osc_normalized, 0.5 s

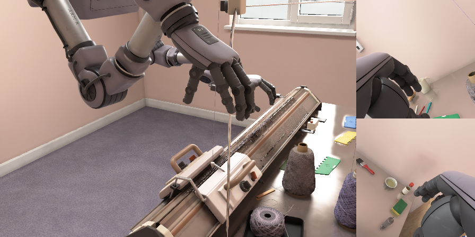R 569 -291 456, 0 0 -100, 100 0 0, 96, tips 15 -12 123, 26 105 124, 5 106 125, -16 106 122, -40 102 103. L 449 277 246, 52 16 -84, -79 -27 -55, 37, tips 16 -23 124, 23 -73 125, 5 -76 125, -13 -77 122, -34 -77 109. Base. Camera 839 -798 666, -53 76 -38, 83 56 -4

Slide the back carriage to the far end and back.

[0.000, 0.000, 0.000, 0.000, 0.000, 0.000, -1.00, 0.000, 0.000, 0.000, 0.000, 0.000, 0.000, 0.000, 0.000, 0.000, 0.000, 0.000, 0.000, 0.000, 0.000, 0.000, -0.040, -0.006, -0.045, 0.070, -0.001, -0.097, 0.12, -0.013, 0.089, 0.019, 0.006, -0.040, 0.006, 0.000, -0.013, 0.006, 0.000, 0.000, 0.000, 0.000, 0.000, 0.000, 0.000, 0.000, 0.000]
